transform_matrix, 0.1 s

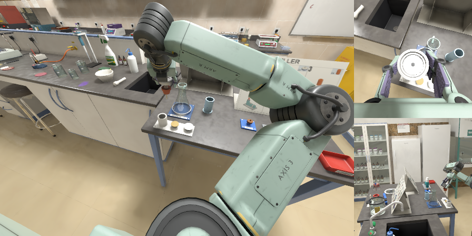R 663 209 225, 63 19 -75, 29 -96 0, 58. Base. Camera 235 25 447, 70 22 -68, 30 -95 0
matrix: 0.720 0.295 0.628 0.663 0.222 -0.956 0.194 0.209 0.657 0.000 -0.754 0.225; gripper: 0.058
base: 0.000 0.000 0.000

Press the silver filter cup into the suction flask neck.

matrix: 0.720 0.295 0.628 0.672 0.222 -0.956 0.194 0.205 0.657 0.000 -0.754 0.231; gripper: 0.046
